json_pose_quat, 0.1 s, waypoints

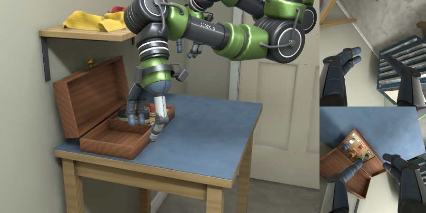R 428 -35 286, 15 6 -99, -83 55 -10, 45, tips 0 -32 146, 12 30 146, -12 31 147. L 368 535 239, 19 1 -98, -74 66 -14, 51, tips 0 34 145, 12 -34 146, -12 -34 146. Base. Camera 92 1270 559, 30 -90 -33, -95 -31 0
{"right": {"position": [0.428, -0.035, 0.286], "rotation": [0.082, -0.473, 0.877, -0.011], "gripper": 0.045, "thumb": [0.000, -0.032, 0.146], "index": [0.012, 0.030, 0.146], "middle": [-0.012, 0.031, 0.147]}, "left": {"position": [0.368, 0.535, 0.239], "rotation": [0.087, -0.410, 0.907, -0.036], "gripper": 0.051, "thumb": [0.000, 0.034, 0.145], "index": [0.012, -0.034, 0.146], "middle": [-0.012, -0.034, 0.146]}, "base": [0.000, 0.000, 0.000]}

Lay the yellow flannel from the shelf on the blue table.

{"right": {"position": [0.427, -0.030, 0.321], "rotation": [0.075, -0.491, 0.867, -0.020], "gripper": 0.046, "thumb": [0.000, -0.032, 0.145], "index": [0.012, 0.031, 0.146]}, "left": {"position": [0.366, 0.513, 0.263], "rotation": [0.097, -0.293, 0.951, -0.032], "gripper": 0.040, "thumb": [0.000, 0.031, 0.145], "index": [0.012, -0.030, 0.147], "middle": [-0.012, -0.030, 0.147]}}
